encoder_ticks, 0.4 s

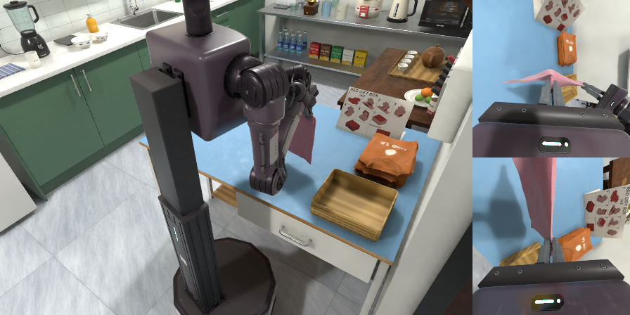R joints -4 4 -19 133 -23 -105 -50, 424 -109 1084, 43 0 -90, 90 0 43, 4. L joints -2 45 1 131 -69 -16 126, 424 123 1102, 42 -64 -64, 0 -71 71, 3. Torso joints 872. Base. Camera -433 -744 1739, 47 61 -63, 76 -65 -6
2000,2096,1836,3565,1791,857,1481,4,2021,2560,2057,3542,1260,1862,3487,3,872,0,0,2048

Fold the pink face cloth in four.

2000,2100,1834,3566,1790,860,1485,0,2017,2560,2059,3545,1262,1861,3485,0,872,0,0,2048
